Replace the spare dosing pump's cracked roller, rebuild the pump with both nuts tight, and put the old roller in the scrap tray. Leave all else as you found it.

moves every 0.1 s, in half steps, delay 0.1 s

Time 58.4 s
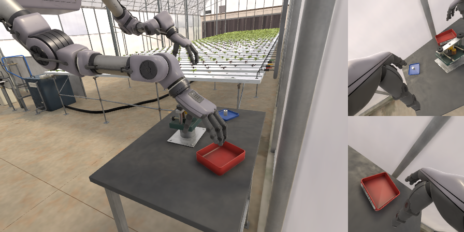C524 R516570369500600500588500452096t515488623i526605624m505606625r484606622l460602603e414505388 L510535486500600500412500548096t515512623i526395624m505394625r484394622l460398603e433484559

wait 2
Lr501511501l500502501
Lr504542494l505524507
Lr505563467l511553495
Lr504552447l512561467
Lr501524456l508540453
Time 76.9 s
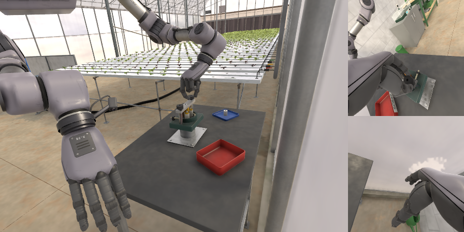C524 R463570316500600500556500417096t515488623i526605624m505606625r484606622l460602603e382505380 L513562435500600500591500542022t515473625i522436626m505436626r489460566l473462559e482498497

L501498502500404500500t502480494i499508497m500508496
L500498500500400500500t503480494i499510497m500509497r500500497
L500498500499402498500m500509496r500500497l500500498
L500496500499406498500l500500498
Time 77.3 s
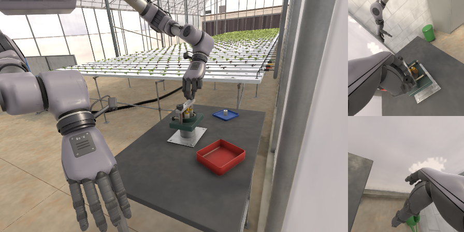C524 R463570316500600500556500417096t515488623i526605624m505606625r484606622l460602603e382505380 L513562435500600501543499590018t514470624i522436625m505437625r489460562l473462557e483486515

L500496500497410499500r500500497l500500498
L500494500497410499500r500499497l500500498
L497494499497410499500
L499496498499406498500t502483494r500499497l500499498
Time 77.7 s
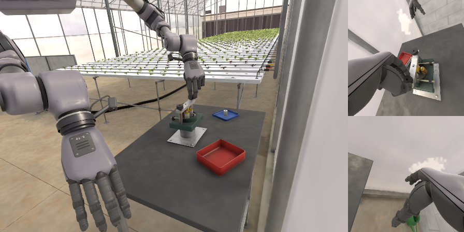C524 R463570316500600500556500417096t515488623i526605624m505606625r484606622l460602603e382505380 L513562436499600501479499598018t515469624i522436626m505436625r488459559l473462554e476483525

L499496498499400498500
L499494498501398497500
L502494499501400497500i499512496r500499499l500499499
L502494499501398497500
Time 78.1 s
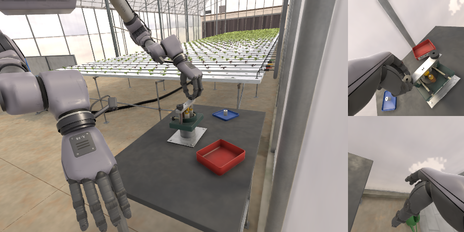C524 R463570316500600500556500417096t515488623i526605624m505606625r484606622l460602603e382505380 L513562435499600500420499560018t514469624i522435626m505436625r488459556l473461552e455500521

L502494499501398497500
L500494500502398499500r500499500l500499499
L500494500502396499500
L500500500502396499500
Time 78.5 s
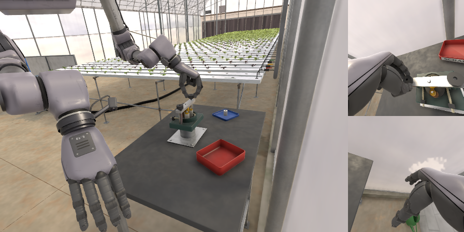C524 R463570316500600500556500417096t515488623i526605624m505606625r484606622l460602603e382505380 L513561435499600499400499490018t515470624i522436625m505437625r488457556l472460551e438516501

L499500498502420499500
L500498500503460501500
hold
hold
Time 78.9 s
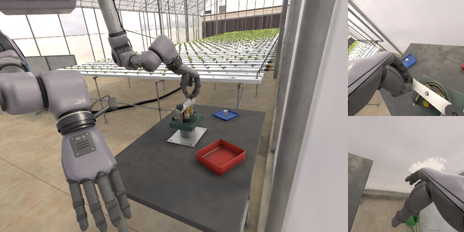C524 R463570316500600500556500417096t515488623i526605624m505606625r484606622l460602603e382505380 L513561435500600499415500447018t515470624i522436625m505437624r488457556l472460551e437521484

L499500498502500499500
hold
L500500500
hold
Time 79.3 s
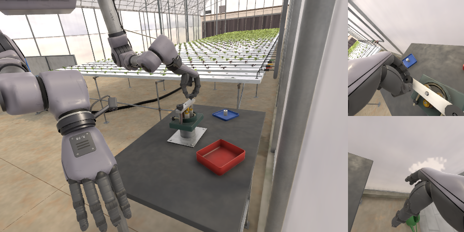C524 R463570316500600500556500417096t515488623i526605624m505606625r484606622l460602603e382505380 L513561435500600500415500447018t515470624i522436625m505437624r488457556l472460551e437521483

hold
L500488500500504500500
L499478503500508500500
L499478514500512500500
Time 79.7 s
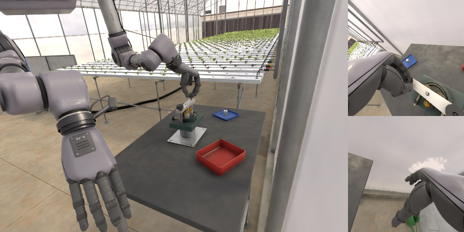C524 R463570316500600500556500417096t515488623i526605624m505606625r484606622l460602603e382505380 L513560435500600500414500449018t515470624i522436625m505437624r488457556l472460551e437521483

L500488528500512500500
L500508544500516500500
L499530554500522500500
L499554561500530500500
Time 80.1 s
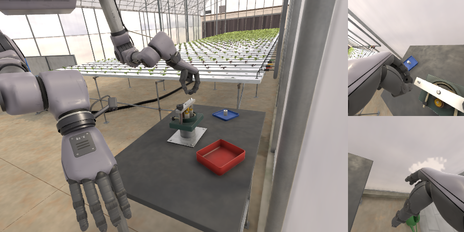C524 R463570316500600500556500417096t515488623i526605624m505606625r484606622l460602603e382505380 L513559442500600500409500459018t515470624i522437625m505437624r488457556l472460551e438518493

L499572561500538500500
L499588554500542500500t503482494m500508497
L499598545498542501500
L498600532498538501500
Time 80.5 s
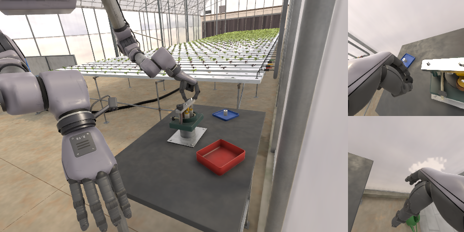C524 R463570316500600500556500417096t515488623i526605624m505606625r484606622l460602603e382505380 L513576454500600501401500485018t515470624i522436625m505437624r488457556l472460551e438511512

L500590519500532500500
L499578510499522498500
L500564504499514498500
L498548501
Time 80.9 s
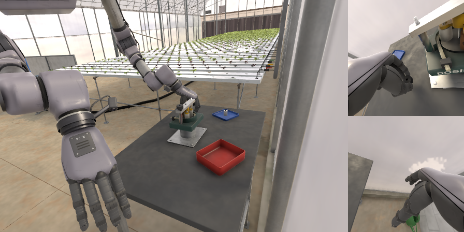C524 R463570316500600500556500417096t515488623i526605624m505606625r484606622l460602603e382505380 L513594458500600500400500506018t515470624i522436625m505437624r488457556l472460551e437510513

L499530498498502501500
L500514500
L501504502
hold
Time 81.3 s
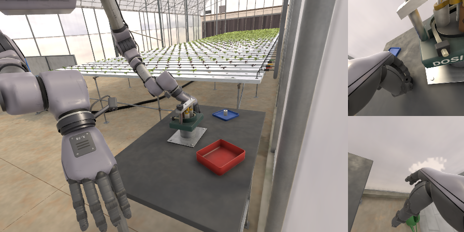C524 R463570316500600500556500417096t515488623i526605624m505606625r484606622l460602603e382505380 L513600458500600500400500508018t515470624i522436625m505437624r488457556l472460551e436512509

hold
Lt501486496i499508497m500505498
Lt500495499i500503499m500502499
Lt500501500i500499500m500499500
